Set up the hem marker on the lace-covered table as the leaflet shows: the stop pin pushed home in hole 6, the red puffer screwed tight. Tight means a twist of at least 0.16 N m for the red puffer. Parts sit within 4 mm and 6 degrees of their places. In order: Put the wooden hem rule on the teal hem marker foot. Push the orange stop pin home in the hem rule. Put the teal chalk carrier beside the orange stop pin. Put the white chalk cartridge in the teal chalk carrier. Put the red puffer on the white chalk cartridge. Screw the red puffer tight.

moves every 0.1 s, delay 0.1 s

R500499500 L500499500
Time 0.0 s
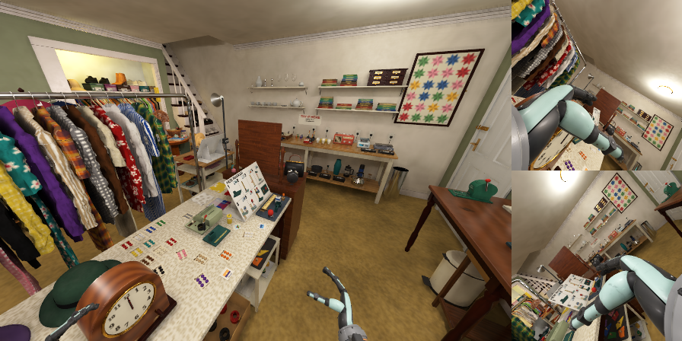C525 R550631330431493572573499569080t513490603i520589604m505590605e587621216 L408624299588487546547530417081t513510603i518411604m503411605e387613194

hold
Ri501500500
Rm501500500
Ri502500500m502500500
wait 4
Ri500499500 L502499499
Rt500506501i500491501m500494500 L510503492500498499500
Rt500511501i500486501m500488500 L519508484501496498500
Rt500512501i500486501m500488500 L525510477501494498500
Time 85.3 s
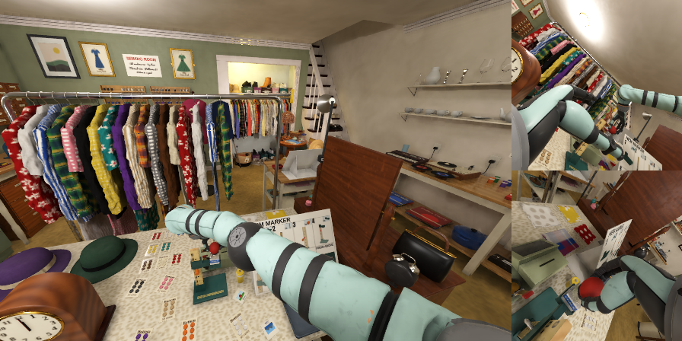C525 R463636367495600500592504539030t512518605i520561606m505561605e499572311 L422630284578483560562530427081t513510603i518411604m503411605e404621174

Rt502516496i499491498m500492498
Rt500503500i500499500m500499500
Rt500499500i500501500m500501500
Rt500499500i500502500m500502500
Rt500499500i500502500m500502500
Rt500498500i500502500m500502500
Rt501493500i500507500m500507500
Rm500506500
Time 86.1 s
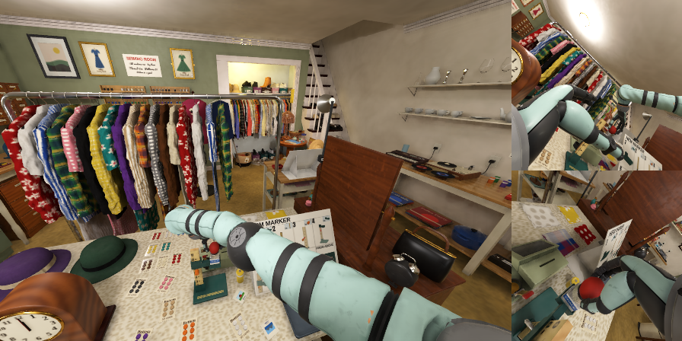C525 R463636367495600501592504540036t512515605i520564606m505564605e499572311 L422630284578483560562529427081t513510603i518411604m503411605e404621174

Rt501496500i500504500m500503500
hold
R502498500501495500500
R502498500501483500500
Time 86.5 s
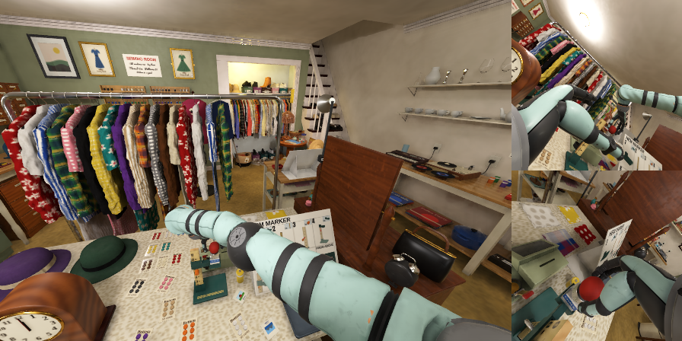C525 R463636367495600501592504540047t513509605i520569606m506569605e499572311 L422630284578483560562530427081t513510603i518411604m503411605e404621174

R502498499501473500500e526467525
R503498498501468500500
R503498499502461500500
R501498499502455500500
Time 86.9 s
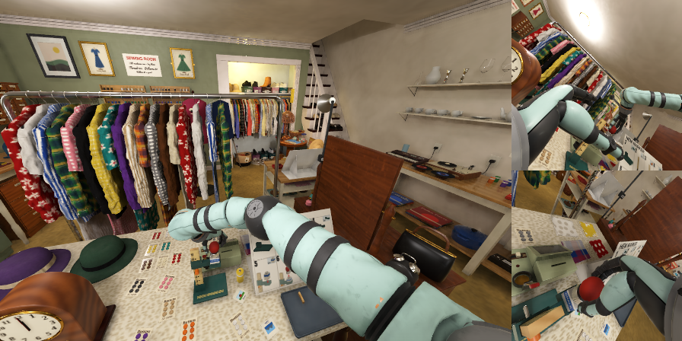C525 R463636367496600501572502569047t513509605i520569606m506569606e509559320 L423630283578483560562529427081t513510603i518411604m503411605e404621173

R501499498501452500500t500501500
R502499499501452500500
R502499499502452500500e538495513
R501499500502452501500
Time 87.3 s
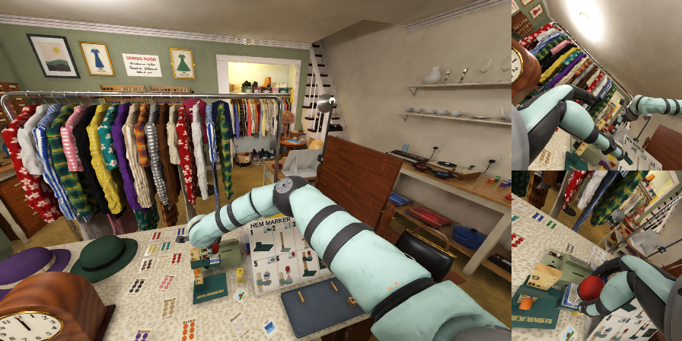C525 R463636367496600501500499600046t513510605i520569606m505569606e529552329 L422630284578483560562530427081t513510603i518411604m503411605e404621174

R501499500502452501500e534500508
R502499500502459501500
R502498500501477501500
hold
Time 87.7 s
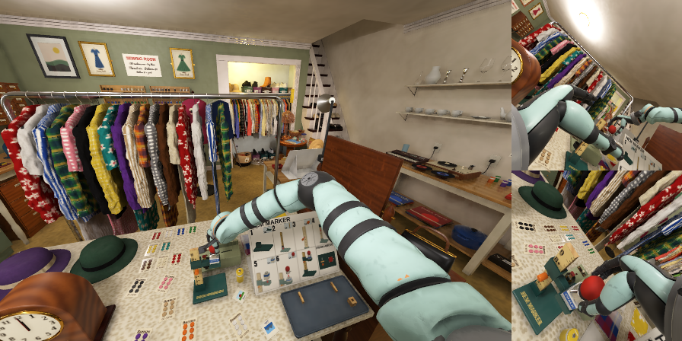C525 R463636367495600501444496583046t513510605i520569606m505569606e538552331 L422630284579483560562530427081t513510603i518411604m503411605e404621174

R500499500500499500500
R500499500
hold
Rt500504500i500497500m500496500
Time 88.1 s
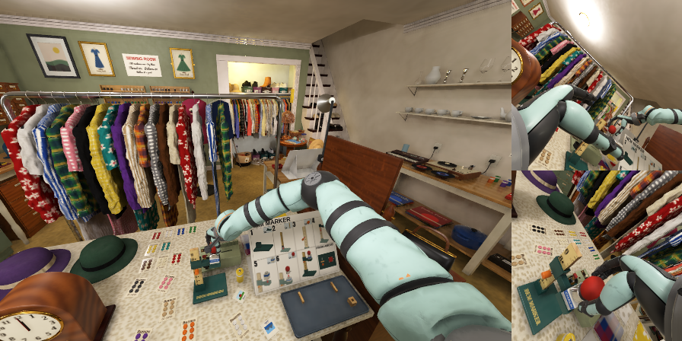C525 R463636367495600501438496578046t513510605i520569606m505569606e539552331 L422630284578483560562529427081t513510603i518411604m503411605e404621174

Rt500505500i500496500m500495500
Ri500495500m500495500
Rt500504500i500494500m500494500
Rt500505500i500493500m500494500
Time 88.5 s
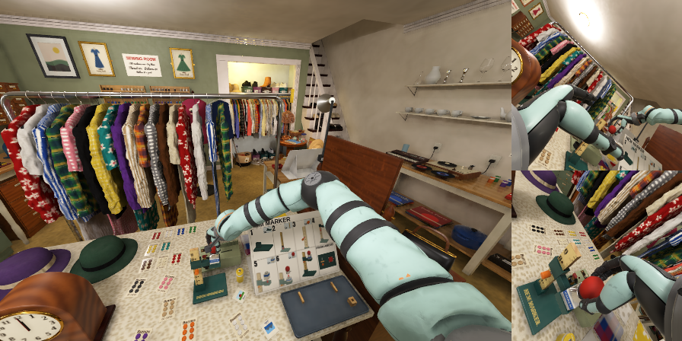C525 R463636367495600501438496579037t513514605i520565606m505564606e539552331 L422630283578483560562530427081t513510603i518411604m503411605e404621174

Ri500492500m500494500
Rt500502499i499497499m500498499
Rt501513497i499493498m500494498
Rt502523494i498490497m499491496
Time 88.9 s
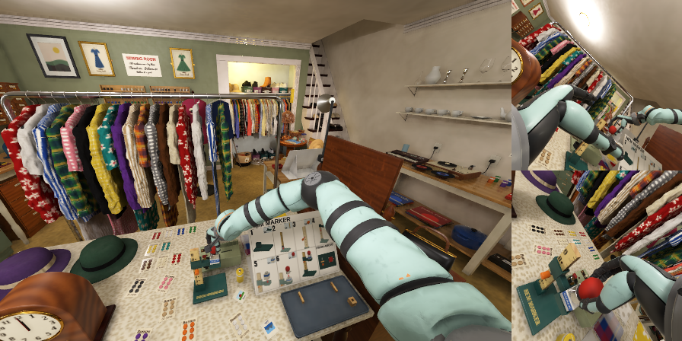C525 R463636367495600501438496579033t513515605i520560606m505561606e539552331 L422630283578483560562530427081t513510603i518411604m503411605e404621174

Rt502528492i498487497m499488496
R501498499499506500500t502526492
R501499499498523500500t503526492i498486496m500487496
R501499499498539500500e477502496
